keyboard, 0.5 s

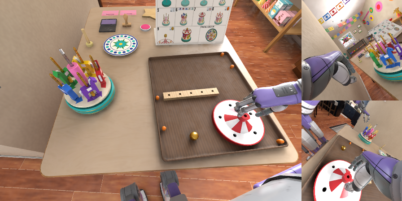R 346 390 180, 0 100 0, -99 0 12, 48, tips 15 15 124, 23 78 125, 6 78 125, -10 40 66. L -472 296 207, 10 87 49, -17 50 -85, 10, tips 15 -34 125, 21 -60 126, 4 -59 125, -12 -60 122. Base. Head -18 59. Camera 1204, 0 86 51, 100 0 0

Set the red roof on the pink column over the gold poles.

R> f18 x18 thumb 0 7 0 index 0 -8 0 middle 0 -8 0
